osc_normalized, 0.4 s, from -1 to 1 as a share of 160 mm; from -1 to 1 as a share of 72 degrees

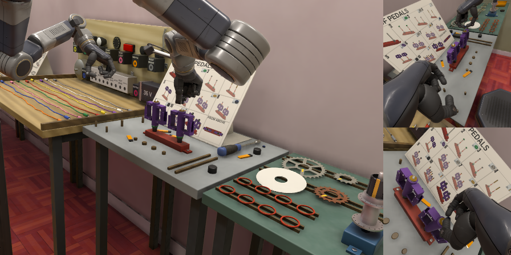R 459 -72 150, 2 4 -100, 90 42 4, 0, tips 18 35 106, 19 56 108, 6 45 63, -11 43 56, -22 42 51. L 369 264 178, -32 -34 -88, -73 69 0, 14, tips 18 -27 106, 17 -67 108, 6 -44 74, -10 -40 66, -21 -39 60. Base. Camera -260 -757 390, 72 63 -30, 68 -73 9

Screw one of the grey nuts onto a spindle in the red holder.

[0.002, 0.001, -0.016, 0.009, -0.003, 0.000, 1.00, 0.000, 0.000, 0.000, 0.000, 0.000, 0.000, 0.000, 0.000, 0.000, 0.000, 0.000, 0.000, 0.000, 0.000, 0.000, 0.000, 0.000, 0.000, 0.000, 0.000, 0.000, 0.72, 0.000, 0.000, 0.000, 0.000, 0.000, 0.000, 0.000, 0.000, 0.000, 0.000, 0.000, 0.000, 0.000, 0.000, 0.000, 0.000, 0.000, 0.000]
